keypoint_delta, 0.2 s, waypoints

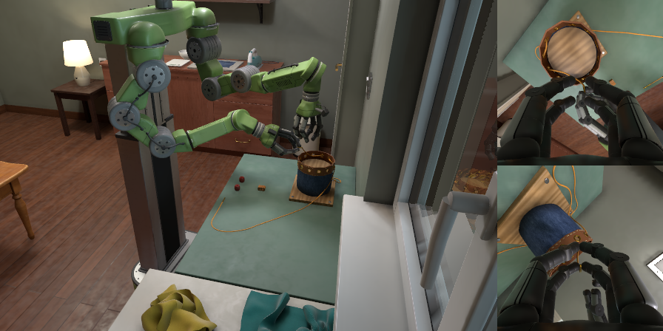R 186 669 1332, 89 44 -8, 38 -64 67, 0, tips 18 -7 146, 18 6 145, -18 9 146, -18 -8 146. L 222 602 1296, -1 100 1, -84 0 -55, 14, tips 19 15 147, 18 -15 147, -18 -15 147, -18 15 147. Base. Camera 1638, 0 49 87, 100 0 0

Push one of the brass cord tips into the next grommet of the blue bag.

R498507501505492501507484505t500502499i500497499m500496498r500505498 L496516493498499495502499506t500500500i500500500m500500500r500500500 B500500500
